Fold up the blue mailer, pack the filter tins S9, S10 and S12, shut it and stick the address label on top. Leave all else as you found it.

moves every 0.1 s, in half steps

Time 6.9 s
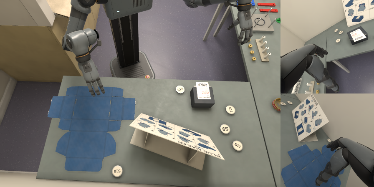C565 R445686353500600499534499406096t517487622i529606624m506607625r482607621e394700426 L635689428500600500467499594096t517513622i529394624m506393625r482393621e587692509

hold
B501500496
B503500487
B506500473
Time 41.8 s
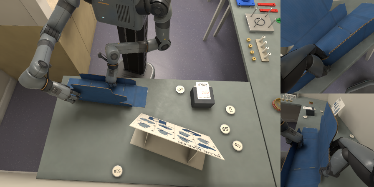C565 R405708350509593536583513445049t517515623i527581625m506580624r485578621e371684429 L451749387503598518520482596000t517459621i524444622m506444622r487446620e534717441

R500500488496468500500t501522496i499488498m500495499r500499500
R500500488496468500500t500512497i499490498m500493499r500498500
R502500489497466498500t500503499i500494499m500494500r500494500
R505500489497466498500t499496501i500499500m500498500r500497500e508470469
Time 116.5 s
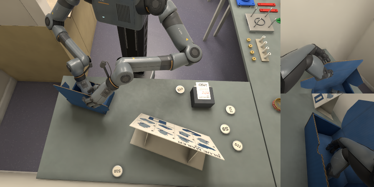C565 R419748363494600493552498415082t515496623i528594624m506595625r483595621e365695463 L436684334428564525531498595023t517473623i525433624m506434625r486433621e560673380

Rt501504501 L482518503500500500500t500496500i500504500m500505500r500505500
R494528506 L488512500t500496500i500504500m500505500r500505500
L495506497t500496500i500504500m500505500r500505500
Lt500496500i500504500m500505500r500505500
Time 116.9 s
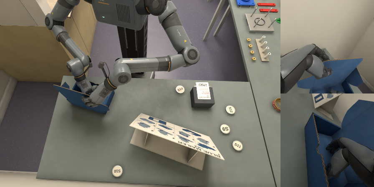C565 R419748363493600493552498415082t515496623i528595624m506595625r483595621e364695463 L433686334427564525531498595013t517468623i525438624m506440625r486439621e558675380

Rt501505501 Lt500496500i500504500m500505500r500505500
Rt501506501i500498501m500499500 Lt500496500i500504500m500506500r500505500
Lt500496500i500504500m500506500r500505500
Rt501506501 Lt500496500i500505500r500505500
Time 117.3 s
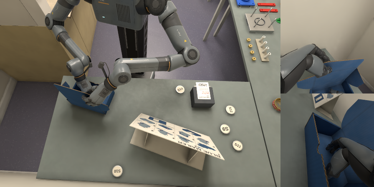C565 R419748363494600493552498415082t515496623i528595625m506594625r483595621e364695463 L433686334427564525531498595003t517464624i524442625m506446625r487445621e558675380

Rt501508501i500497500 Lt500501500i500505500m500500499
Rt501509501i500496500m500499500 Li500505500r500501500
Lt501491497i500503498m500504498r500502499
R497528505t502507501i500497501 L502504511489500502500t502481494i500506497m500507498r500504498
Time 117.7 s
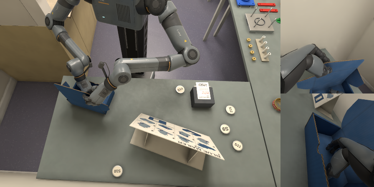C565 R419748363493600493552498414081t515497623i528595624m506593625r483595621e364695463 L433686334427564525531498595001t517464624i524448624m506447624r487447621e558675380

Rt501506501m500501500 L510506530474500507500t503473489i499511494m500509496r500505498
Rt501505501i500498501 L512508541466500512500m500509496
L513510544465500514500m500510495
L511512542466500512500
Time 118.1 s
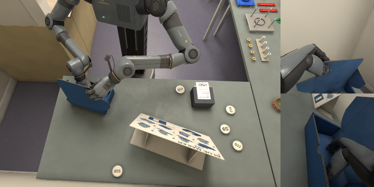C565 R419748363494600493552497414082t515496623i528595625m506594625r483595621e364695464 L436687342423563510530522593000t517461623i524447624m506448625r487448621e562685391

Rt502506501 L509512541466500512500i499512494
Rt502508501i500497500m500499500 L510516540464500513500
L509518539464500513500
L509520539465500514500
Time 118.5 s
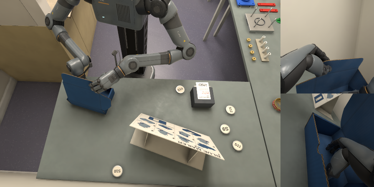C565 R419748363494600493552498415081t515496623i528595625m506594625r483595621e364695463 L439690350418557493527549583000t517461623i524446624m506448625r487449621e563699410

Rt502507501i500498501 L509522539465502514500
Rt502506501m500501500 L508528540464502513500
R495528504t502505501i500499500 L507532542464500513500
L504530535466500512500
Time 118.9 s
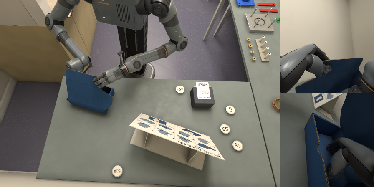C565 R419748363494600493552497415082t515496623i528594625m506594625r483595621e364695464 L442694358414547481522569569000t517461623i524446624m506448625r487450621e556710437

Rt502504501 L499522523466502512500
L494514506464502513500
L490506489464502513500
L484502473464500513500i499516493r500501500e433518500
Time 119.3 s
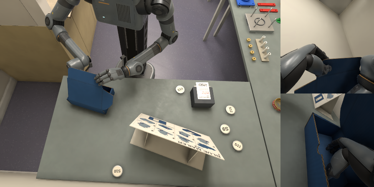C565 R419748363493600493552497415082t515496623i528594624m506594625r483595621e364695463 L443697361410530469514588545000t518460623i524444624m506449624r487451620e544713451

L477500457464500513500t502479491r500501500e436518474
Ri500500501 L474504443468500510500e454516442
L470510431471500508500e469512419
L467516422475500506500t499481492i498520492r500501500e476506407
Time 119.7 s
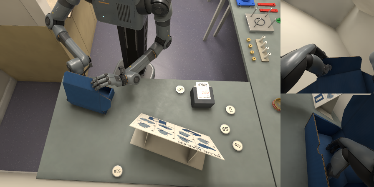C565 R419748363493600493552497415082t515496623i528595625m506594625r483595621e364695463 L440694351408513464506598521000t519458622i524442625m506448625r487452620e535717441

Rt502505501i500499500 L466522419481500504500i498521491m500510494r500502499e478498403
Rt502508501i500497500m500499500 L466532419483500504500e479492406
Rt502509501i500496500 L467538425485498502500t500484493i499517492m500511494e478486411
Ri500497500 L477524450506498494500t500492497i499507498m500505498r500503499e499490452
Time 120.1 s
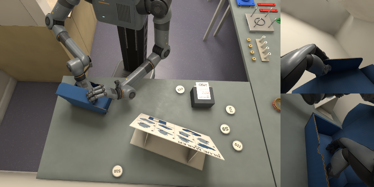C565 R419748363493600493552497415081t515496623i528595625m506594625r483595621e364695463 L434697336407503463501600505000t517459623i524445624m506446625r487448622e530715421

Rt502507501 L487498483537500486500t501499500i500498501m500501500r500502499
Rt502506501i500498500 L496482507554500482500t501499500i500497501m500499500r500501499
R497528505i500499501m500501500 L499476516558498480500t501500499i500496500m500499499r500501499
Rt502505501 L503478521558498480500t500501499m500499499r500500499
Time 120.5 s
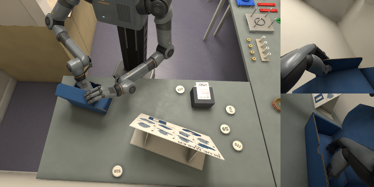C565 R419748363493600493552498415082t515496623i528595624m506594625r483595621e365695463 L434694336409525467512592537001t518460623i525441625m506444625r487447622e538714423

Rt502504501 L508478529557500481500t500504500i500496500m500497500r500498499
Ri500499500 L526476526541500488500t499512501i501492500m500491500r499490500
L545474519518500495500t499519501i501487500m500484500r499485500
L556474512t499517501i501487500m500488499r498483500
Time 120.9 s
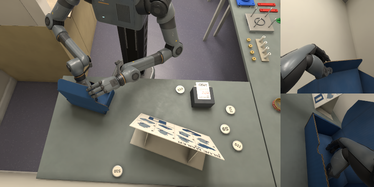C565 R419748363494600493552497415082t515496623i528595625m506594625r483595621e364695463 L440688342412541476520576561020t517471623i525433625m506435625r486438621e552710423

L557474510m500490499r499488500
L538482507i500497500m500495500r499493500
L513494501
hold
